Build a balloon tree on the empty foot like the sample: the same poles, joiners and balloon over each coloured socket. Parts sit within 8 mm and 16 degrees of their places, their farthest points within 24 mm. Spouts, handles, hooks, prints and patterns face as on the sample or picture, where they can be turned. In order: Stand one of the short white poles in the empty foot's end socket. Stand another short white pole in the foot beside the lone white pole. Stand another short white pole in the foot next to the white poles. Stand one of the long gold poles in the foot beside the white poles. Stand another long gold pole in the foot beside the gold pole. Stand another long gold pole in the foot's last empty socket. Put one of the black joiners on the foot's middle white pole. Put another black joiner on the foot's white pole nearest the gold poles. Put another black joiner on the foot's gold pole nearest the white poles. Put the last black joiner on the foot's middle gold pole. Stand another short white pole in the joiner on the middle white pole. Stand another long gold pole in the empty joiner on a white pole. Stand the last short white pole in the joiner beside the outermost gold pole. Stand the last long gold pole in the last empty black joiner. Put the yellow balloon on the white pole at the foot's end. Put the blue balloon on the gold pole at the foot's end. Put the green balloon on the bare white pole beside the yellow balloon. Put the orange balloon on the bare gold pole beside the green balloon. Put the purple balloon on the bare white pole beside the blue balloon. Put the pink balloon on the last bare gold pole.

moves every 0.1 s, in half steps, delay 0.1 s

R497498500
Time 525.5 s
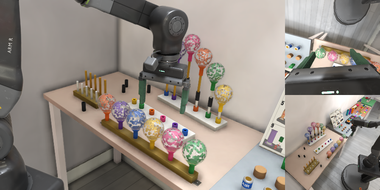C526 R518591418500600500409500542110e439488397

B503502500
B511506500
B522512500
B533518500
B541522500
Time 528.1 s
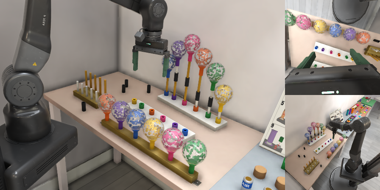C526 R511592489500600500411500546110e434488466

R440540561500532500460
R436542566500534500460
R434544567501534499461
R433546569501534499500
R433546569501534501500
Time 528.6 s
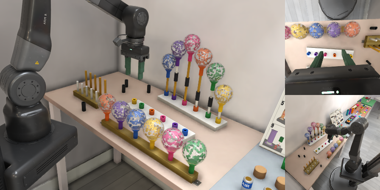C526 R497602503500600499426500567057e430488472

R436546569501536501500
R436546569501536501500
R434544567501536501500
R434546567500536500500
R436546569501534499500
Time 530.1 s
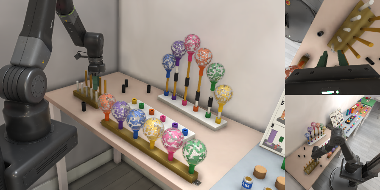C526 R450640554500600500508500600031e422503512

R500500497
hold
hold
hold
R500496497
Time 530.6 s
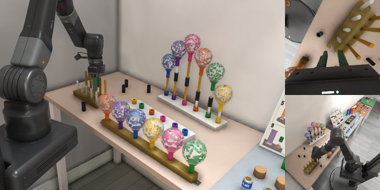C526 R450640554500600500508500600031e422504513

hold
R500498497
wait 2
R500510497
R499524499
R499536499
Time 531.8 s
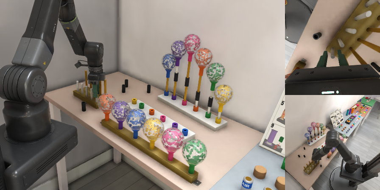C526 R450651554500600500508500600031e424510520

hold
R499498499500500500469
hold
hold
hold
hold
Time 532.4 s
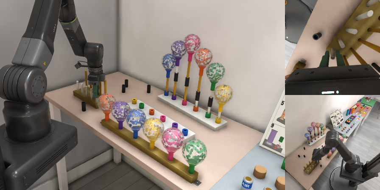C526 R450651554500600500508500600011e424510520

hold
R501496499
R501484499
R501470499
R507458495
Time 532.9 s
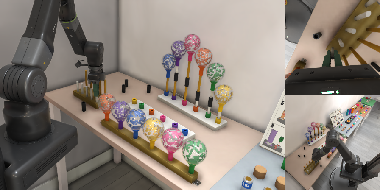C526 R450649554500600500508500600010e424509519

R519452490
R554458484
R586470485
R602478495
R604482504
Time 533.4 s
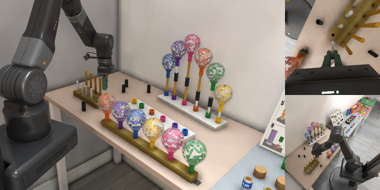C526 R464639552500600500508500600010e429504511

R601484510
R600484512
R594486512
R581490511
R556500510
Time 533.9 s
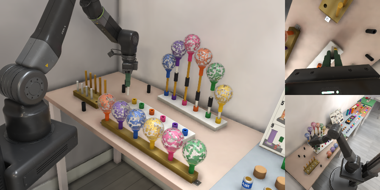C526 R491635555499600500508500600010e443509511

R529510504
R510508501
R501502499
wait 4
R497498500
hold
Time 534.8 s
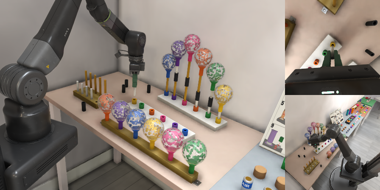C526 R498636556500600500508500600010e448513512

hold
hold
R499510499
R500522500
R500524500
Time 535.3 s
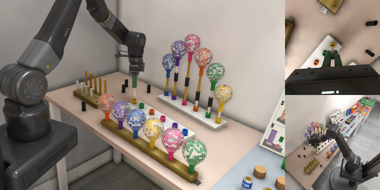C526 R497637556500600500508500600010e448513513

R499518499
R499514499
R499512499
R499514499
R499518499
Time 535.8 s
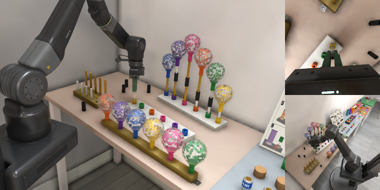C526 R498642557500600500508500600010e450516515

R499526499
R499534499
R499534499
R499532499
R499534499
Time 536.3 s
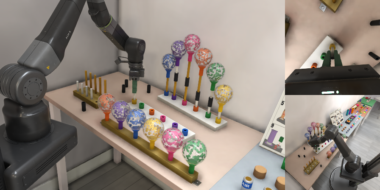C526 R498645557500600500508500600010e451517517

R499534499
hold
R499524499
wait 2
R499526499
R499530499
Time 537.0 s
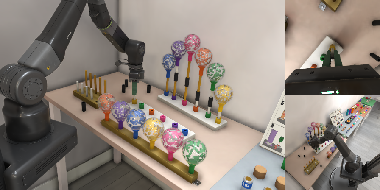C526 R498647557500600500508500600010e451519518

R499530499
R499532499
hold
hold
R499524499
R499514499
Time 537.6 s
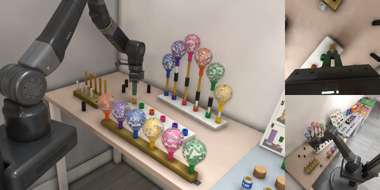C526 R498647557500600500508500600010e451519518

R499506499
R499498499
R499496499
hold
hold
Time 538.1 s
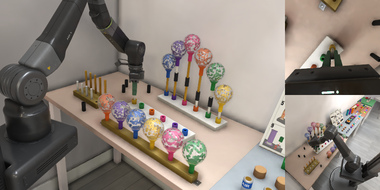C526 R498647557500600500508500600010e451519517

R499496499500500500520
hold
hold
hold
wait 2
R499492499
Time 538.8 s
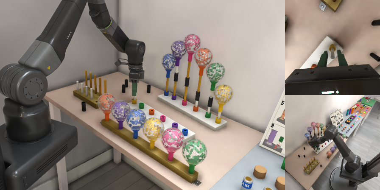C526 R498647557500600500508500600030e451518517

R499476499
R490458499
R476444500
R450442501500498500500
R421452501
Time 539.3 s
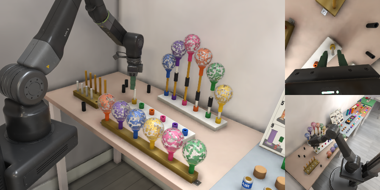C526 R494637557500600500508500600030e447513514

R404462502500498500500
R398466503
R398472503501498501500
R397478504
R398496505
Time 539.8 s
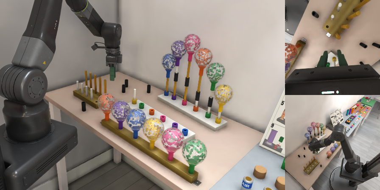C526 R467627558500600501506499600030e430502507

R401520505
R413544510499502501500
R429566517
R451576515500502500500
R475572507
